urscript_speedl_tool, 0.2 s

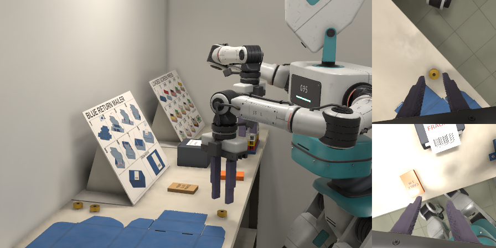R 215 413 1713, 0 100 0, 65 0 76, 54. L 106 503 1333, 0 100 0, 67 0 -74, 39. Base. Camera 561, 0 22 97, 100 -1 0

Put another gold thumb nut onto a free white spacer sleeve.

speedl(in_tool([0.000, 0.000, 0.000, 0.00, 0.00, 0.00]), a=5) # right
rq_move(147) # right
speedl(in_tool([0.000, 0.000, 0.027, 0.00, 0.00, 0.00]), a=5) # left
rq_move(178) # left
set_base([0.000, 0.000, 0.00])
